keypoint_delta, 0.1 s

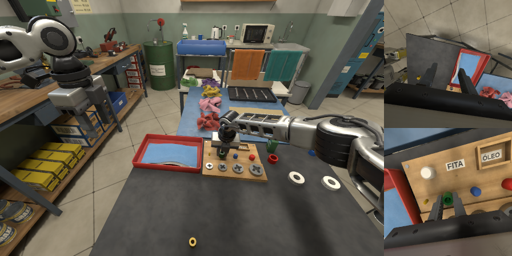R 138 512 446, 1 99 14, 99 0 -11, 23. L -253 246 311, 1 100 0, 10 0 99, 50. Base. Head 0 39. Camera 544, 0 63 78, 100 0 0

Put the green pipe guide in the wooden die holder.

R500501500487500501513500499 L500500500 B500500500 E501500
